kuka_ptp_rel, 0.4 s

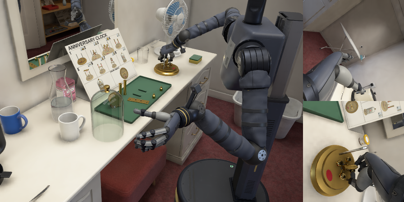R joints 93 100 -119 120 39 -44 29, 402 -504 46, -1 -37 -93, 99 14 -6, 4, tips 17 33 106, 18 60 108, 7 44 67, -10 41 60, -22 41 54. L joints -10 24 33 130 -20 -53 138, 447 562 290, 97 20 12, 19 -98 10, 96, tips 15 12 123, 21 -106 124, 4 -106 125, -13 -107 122, -28 -104 102. Torso joints 637. Camera 373 1229 762, 5 -86 -51, -99 -9 5

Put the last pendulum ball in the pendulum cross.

R: PTP_REL {A1 -0.47, A2 -0.34, A3 -1.09, A4 -0.47, A5 -2.10, A6 1.39, A7 2.04}
R: GRIP(0.8)
L: PTP_REL {A1 -0.03, A2 -0.01, A3 0.03, A4 0.05, A5 0.01, A6 -0.01, A7 0.00}
